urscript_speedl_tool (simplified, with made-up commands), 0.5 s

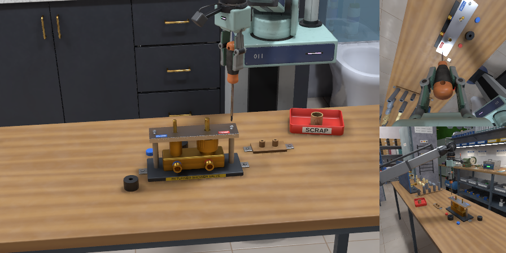R 88 509 1312, 0 100 0, -59 0 81, 30. Base. Camera 798, -1 46 89, 100 2 0

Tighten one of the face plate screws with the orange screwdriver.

speedl(in_tool([-0.001, 0.002, 0.019, 0.00, 0.00, 0.00]), a=5)
rq_move(199)
set_base([0.000, 0.000, 0.000])
